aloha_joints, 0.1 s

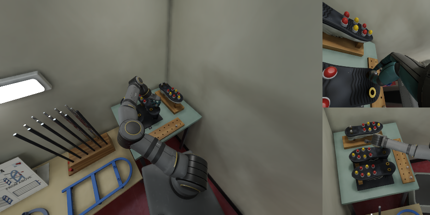R joints -54 70 -82 75 31 90 95, 509 6 940, 1 0 -100, -39 -92 0, 5, tips 12 27 103, 13 53 105, 5 38 53. Torso joints 520. Base. Camera 14 134 1490, 63 -21 -75, -32 -95 0
[-0.941, 1.213, -1.424, 1.308, 0.547, 1.570, 1.662, 0.07, 0.012, 0.027, 0.103, 0.013, 0.053, 0.105, 0.005, 0.038, 0.053, 0.520, 0.000, 0.000, 0.000]

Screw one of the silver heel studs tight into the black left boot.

[-0.661, 1.275, -1.365, 0.951, 0.678, 1.968, 2.133, 0.00, 0.014, 0.036, 0.101, 0.015, 0.039, 0.101, 0.005, 0.038, 0.053, 0.520, 0.000, 0.000, 0.000]
